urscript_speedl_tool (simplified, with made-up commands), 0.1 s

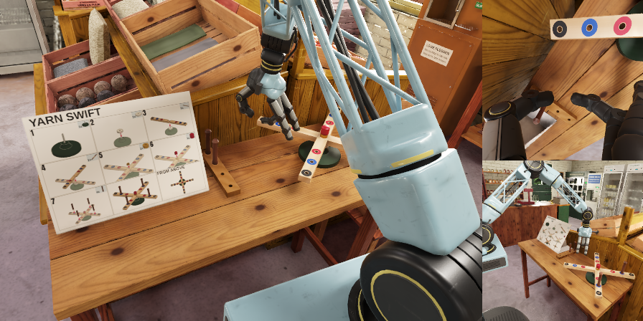R 84 553 927, -12 99 7, 87 14 -47, 28, tips 0 -27 158, 30 124 157, 0 24 160, -30 124 157. Base. Camera 705, 4 62 79, 100 -6 0

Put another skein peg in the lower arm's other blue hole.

speedl(in_tool([-0.192, -0.116, 0.046, 0.07, -0.01, 0.00]), a=5)
rq_move(209)
set_thumb([0.000, 0.000, 0.000])
set_index([0.000, 0.000, 0.000])
set_middle([0.000, 0.000, 0.000])
set_ring([0.000, 0.000, 0.000])
set_base([0.000, 0.000, 0.00])
